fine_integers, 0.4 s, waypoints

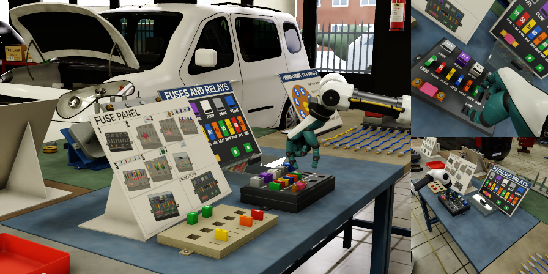R 440 -607 91, -17 10 -98, 86 -47 -20, 25, tips 15 19 124, 15 75 126, 6 43 75, -10 40 66, -21 39 60. Base. Camera 590 918 457, 8 -98 -19, -100 -8 1
44045,-60701,9108,-25535,-15102,1470,2455,1541,1941,12447,1474,7468,12553,634,4324,7450,-978,4033,6576,-2136,3925,5963,0,0,0

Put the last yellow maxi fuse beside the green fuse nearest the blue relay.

50801,-47375,9812,-26141,-15451,841,2468,1512,1874,12454,1461,7457,12556,630,4333,7380,-983,4038,6560,-2116,3927,5968,7,0,-1
